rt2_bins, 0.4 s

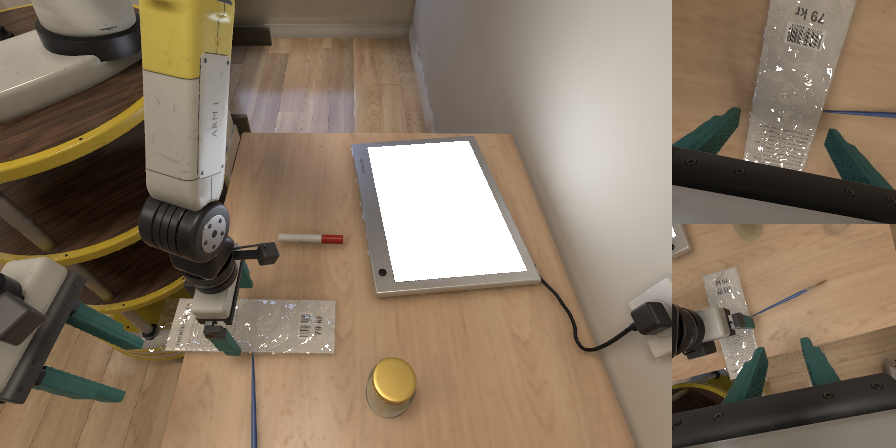R 625 -117 231, 19 18 -96, 68 -73 0, 44. L 576 28 48, 1 0 -100, 70 -71 0, 110. Camera 876 -18 646, -43 40 -80, 69 72 -1

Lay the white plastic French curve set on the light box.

0 128 128 128 128 128 128 152 128 127 122 127 129 128 0
